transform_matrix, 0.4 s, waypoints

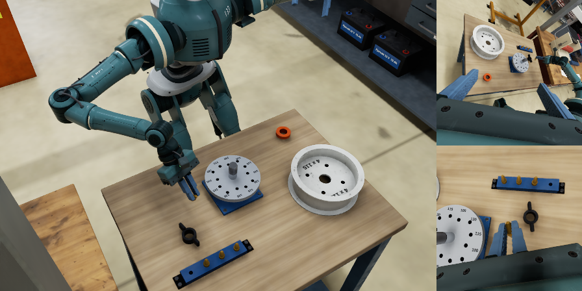R 474 -389 136, 55 7 -83, 12 -99 0, 10. L 326 237 428, 49 -64 -59, -49 -76 43, 110. Base. Camera 1050 -805 1137, -50 44 -75, 66 75 0
right matrix: 0.825 0.122 0.552 0.474 0.103 -0.993 0.066 -0.389 0.556 0.003 -0.831 0.136; gripper: 0.010
left matrix: 0.724 -0.489 0.487 0.326 -0.080 -0.761 -0.644 0.237 0.685 0.427 -0.590 0.428; gripper: 0.110
base: 0.000 0.000 0.000

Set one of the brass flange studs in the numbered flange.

right matrix: 0.627 0.513 0.587 0.478 0.368 -0.859 0.357 -0.357 0.687 -0.007 -0.727 0.140; gripper: 0.000
left matrix: 0.724 -0.488 0.488 0.327 -0.080 -0.761 -0.644 0.237 0.686 0.427 -0.590 0.428
